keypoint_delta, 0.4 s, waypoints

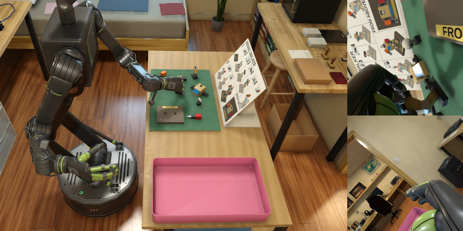R -189 866 637, 85 -4 53, 52 -10 -85, 96, tips 15 -12 123, 21 106 124, 4 106 125, -13 107 122, -28 104 102. L 74 1072 1280, 27 45 85, -95 -1 31, 10, tips 17 -30 123, 18 -65 125, 6 -45 62, -11 -43 56, -22 -42 51. Base. Camera 1963, 3 72 70, 100 -4 0

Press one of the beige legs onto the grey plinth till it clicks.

R500500500500500500500500500 L499507498509498499491497505t503472488i502528488m500500500r500500500l501501501
